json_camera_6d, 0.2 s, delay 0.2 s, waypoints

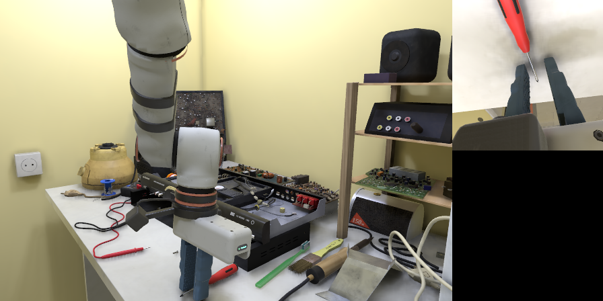R -57 206 527, -9 99 12, 69 15 -71, 23. Camera 1070, 0 -98 -19
{"arm": {"position": [-0.057, 0.206, 0.527], "rotation": [0.721, -0.023, 0.692, 0.688, 0.146, -0.711], "gripper": 0.023}}

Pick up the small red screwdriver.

{"arm": {"position": [-0.018, 0.198, 0.568], "rotation": [0.725, -0.117, 0.678, 0.688, 0.141, -0.711], "gripper": 0.023}}
